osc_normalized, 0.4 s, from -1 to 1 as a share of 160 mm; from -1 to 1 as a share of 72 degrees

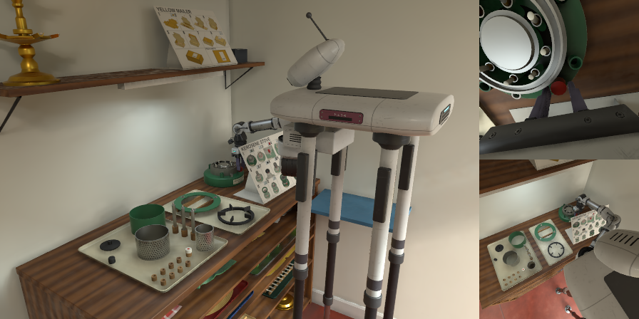R 731 -301 943, 0 0 -100, 3 -100 0, 34. Base. Camera -401 1225 1613, 57 -76 -31, -80 -59 -2

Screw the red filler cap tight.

[0.027, 0.000, 0.156, 0.000, 0.000, 0.377, 0.39, 0.000, 0.000, 0.000]
